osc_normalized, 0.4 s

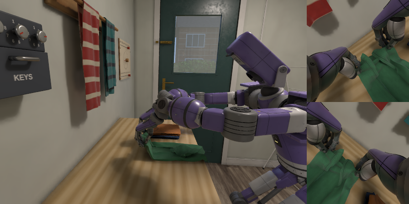R 697 -68 88, -1 6 -100, 99 14 0, 0, tips 15 44 122, 20 59 126, 3 57 125, -13 52 121. L 693 62 87, 0 -6 -100, -99 14 0, 0, tips 17 -45 121, 23 -56 125, 4 -54 124, -13 -51 122. Base. Camera 615 787 449, 5 -98 -21, -100 -6 2

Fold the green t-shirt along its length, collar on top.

[-0.012, 0.000, 0.007, 0.000, 0.000, 0.000, 1.00, 0.000, 0.000, 0.000, 0.000, 0.000, 0.000, 0.000, 0.000, 0.000, 0.000, 0.000, 0.000, -0.012, 0.001, 0.014, 0.000, 0.000, 0.000, 0.99, 0.000, 0.000, 0.000, 0.000, 0.000, 0.000, 0.000, 0.000, 0.000, 0.000, 0.000, 0.000, 0.000, 0.000, 0.000]
